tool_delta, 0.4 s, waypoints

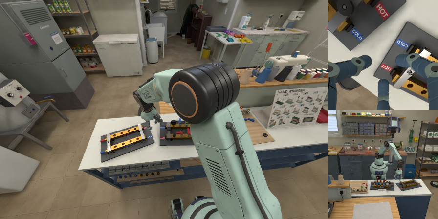R -82 583 420, 7 100 7, -93 9 -35, 40, tips 0 -28 146, 26 14 147, -24 14 147. Base. Head -6 47. Camera 715, 0 73 68, 100 0 0

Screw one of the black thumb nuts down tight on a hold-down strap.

R527355513497503508499t500500500i499500500m500500500 B500500500 E499500
